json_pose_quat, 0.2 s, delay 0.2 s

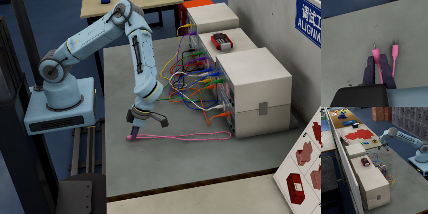R 343 -393 51, -40 0 -92, -2 100 1, 11. Base. Camera 380 -1637 889, 5 86 -51, 99 -13 -11
{"arm": {"position": [0.343, -0.393, 0.051], "rotation": [0.203, 0.013, -0.979, -0.003], "gripper": 0.011}, "base": [0.000, 0.000, 0.000]}

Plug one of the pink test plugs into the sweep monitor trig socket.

{"arm": {"position": [0.369, -0.387, 0.103], "rotation": [0.190, 0.348, -0.915, 0.070], "gripper": 0.000}}
